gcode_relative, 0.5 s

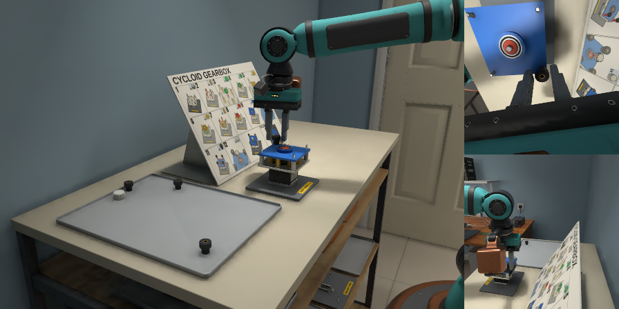R 550 271 117, -1 0 -100, 94 34 -1, 28. Base. Camera -6 1088 399, 62 -72 -32, -76 -65 0

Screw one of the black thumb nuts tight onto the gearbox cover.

G91 G1 X-0.3 Y-0.9 Z0.6 A0.1 B-0.4 C59.9 S27.7
